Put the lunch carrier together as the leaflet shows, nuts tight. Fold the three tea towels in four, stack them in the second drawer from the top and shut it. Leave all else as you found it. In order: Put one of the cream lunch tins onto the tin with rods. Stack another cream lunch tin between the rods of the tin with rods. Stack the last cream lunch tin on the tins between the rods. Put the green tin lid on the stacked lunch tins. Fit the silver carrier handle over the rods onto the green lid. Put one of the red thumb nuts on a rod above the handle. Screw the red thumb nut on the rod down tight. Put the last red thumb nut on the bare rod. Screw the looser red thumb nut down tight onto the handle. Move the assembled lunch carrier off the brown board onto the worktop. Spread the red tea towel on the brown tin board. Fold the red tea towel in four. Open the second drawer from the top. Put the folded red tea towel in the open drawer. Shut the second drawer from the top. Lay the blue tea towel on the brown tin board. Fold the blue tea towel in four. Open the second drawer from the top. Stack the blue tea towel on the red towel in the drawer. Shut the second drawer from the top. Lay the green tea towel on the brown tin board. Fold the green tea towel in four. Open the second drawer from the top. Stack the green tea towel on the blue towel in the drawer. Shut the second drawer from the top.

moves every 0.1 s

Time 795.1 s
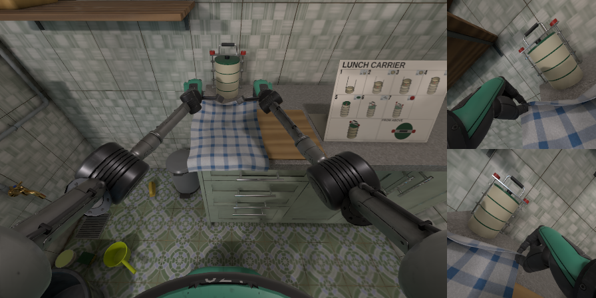C547 R534596427500579562500438579000t516540623i517554624m507545563r490543556l478542551e555568297 L467596428495578562507562422000t516460625i517446626m506455562r490457556l478458551e444565298 E500545

R500500500
hold
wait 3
R500499500 L500499501
R500499501 L499499501
hold
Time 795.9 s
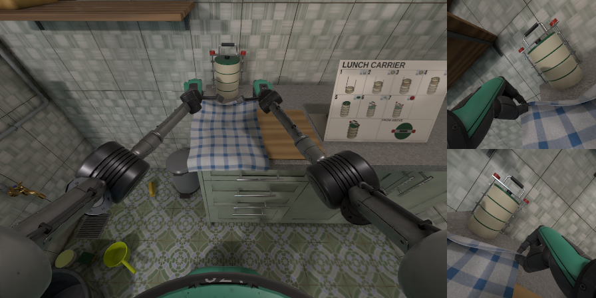C547 R534596428500579562500438579000t516540623i517554624m507545563r490543556l478542551e555568297 L467596428495578562507562422000t516460625i517446626m506455562r490457556l478458551e444564299 E500545

hold
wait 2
R500498497 L500498498
R500496495501500500500 L500496495
R500493491 L500493490501500500500
R500490486501500500500 L499490486
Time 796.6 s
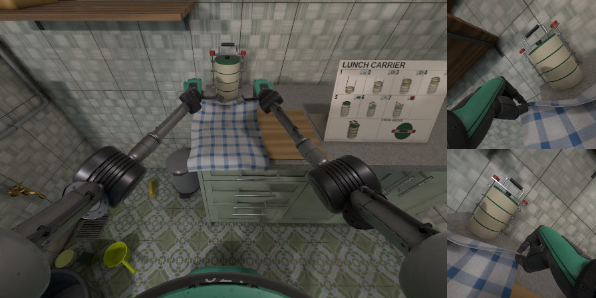C547 R534594426500578562500438578000t516540623i517554624m507545563r490543556l478542551e557571295 L467594426495578562507562422000t516460625i517446626m506455562r490457556l478458551e441567297 E500545

R500486482502500500500 L499486482502500500500
R500484480502500500500 L500484479502500500500
R500484479502500500500 L500484478502500500500
R500485478502500500500e516512486 L500485478
R500486477502500500500 L499486477502500500500
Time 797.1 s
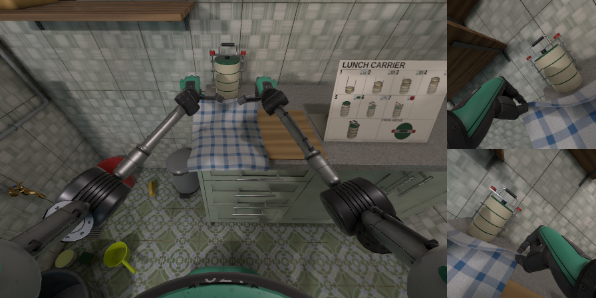C547 R534587416500576565500435576000t516540623i517554624m507545563r490543556l478542551e565579287 L467587417494576565507565424000t516460625i517446626m506455562r490457556l478458551e431576290 E500545

R500487477 L500488477
R500490476502500500500 L500490476502500500500
R500492475502500500500 L499491475502500500500
R501494475503500500500 L499494474503500501500
R501495474503500500500 L500496474503500501500
